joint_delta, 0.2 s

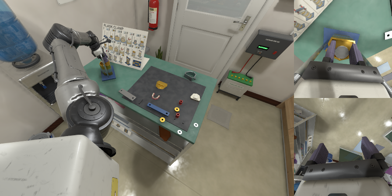R joints 100 62 -89 109 97 -97 47, 479 -336 299, 0 0 -100, 0 -100 0, 94. L joints 68 118 -123 48 -20 59 94, -51 887 142, 34 7 -94, 19 -98 0, 39. Torso joints 415. Base. Head 83 53. Camera 169 74 676, 7 60 -80, 99 -12 0

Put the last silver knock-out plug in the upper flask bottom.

L502500498499500500499490 B500500500 E500500
